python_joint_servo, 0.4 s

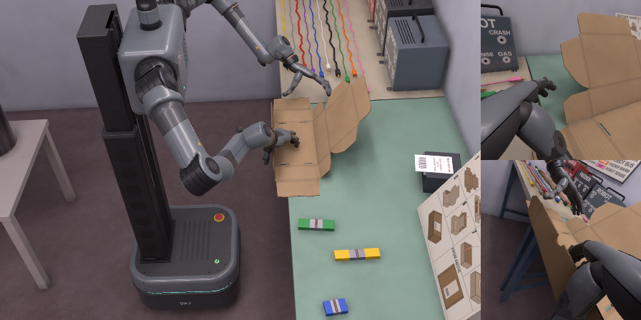R joints 34 64 -81 123 11 -30 53, 417 -56 809, 2 13 -99, 68 73 11, 96, tips 17 -15 119, 29 106 123, 6 113 121, -18 108 120. L joints 33 76 -75 102 8 4 110, 535 196 845, -4 -64 -77, -100 9 -2, 96, tips 17 36 107, 32 -129 108, 6 -130 109, -20 -130 105. Torso joints 682. Base. Camera 404 -1509 2181, -6 72 -69, 100 1 -7
right.servo_j([0.588, 1.116, -1.420, 2.153, 0.198, -0.522, 0.929])
right.gripper.move(0.096)
right.move_thumb(0.017, -0.015, 0.119)
right.move_index(0.029, 0.106, 0.123)
right.move_middle(0.006, 0.113, 0.121)
right.move_ring(-0.018, 0.108, 0.120)
left.servo_j([0.578, 1.331, -1.314, 1.787, 0.135, 0.069, 1.926])
left.gripper.move(0.096)
left.move_thumb(0.017, 0.036, 0.107)
left.move_index(0.032, -0.129, 0.108)
left.move_middle(0.006, -0.130, 0.109)
left.move_ring(-0.020, -0.130, 0.105)
torso.move(0.682)
base.move(0.000, 0.000, 0.000)

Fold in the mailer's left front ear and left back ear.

right.servo_j([0.640, 1.111, -1.463, 2.135, 0.276, -0.516, 0.893])
right.gripper.move(0.086)
right.move_thumb(0.017, -0.010, 0.122)
right.move_index(0.029, 0.102, 0.124)
right.move_middle(0.006, 0.106, 0.124)
right.move_ring(-0.017, 0.103, 0.121)
left.servo_j([0.618, 1.287, -1.359, 1.744, 0.123, 0.099, 1.904])
left.move_thumb(0.017, 0.037, 0.106)
left.move_index(0.032, -0.130, 0.107)
left.move_middle(0.006, -0.131, 0.108)
left.move_ring(-0.020, -0.131, 0.104)
